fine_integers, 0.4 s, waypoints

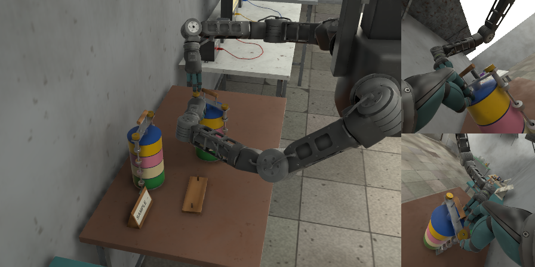R 569 -290 301, 0 0 -100, -12 99 0, 33, tips 15 23 125, 24 71 126, 6 71 126, -10 41 66. L 541 -188 235, -6 -68 -73, 7 73 -68, 0, tips 13 -46 120, 24 -49 125, 6 -54 127, -10 -41 63. Base. Camera 430 1193 1125, 7 -81 -58, -100 -8 -1
56869,-28977,30090,-1881,31318,-45,3321,1493,2286,12452,2395,7075,12551,642,7139,12570,-995,4066,6562,54063,-18791,23529,-1439,-28882,11440,0,1338,-4649,11984,2397,-4853,12514,630,-5386,12732,-1019,-4093,6264,0,0,0

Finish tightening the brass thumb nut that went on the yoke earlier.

56755,-28550,28079,-2105,31288,-45,3329,1539,2260,12496,2393,7080,12549,639,7145,12567,-996,4017,6505,53601,-18576,22007,-1406,-28926,11093,0,1518,-4175,12195,2300,-4481,12359,546,-4504,12372,-1020,-4082,6197,-2,-10,-3
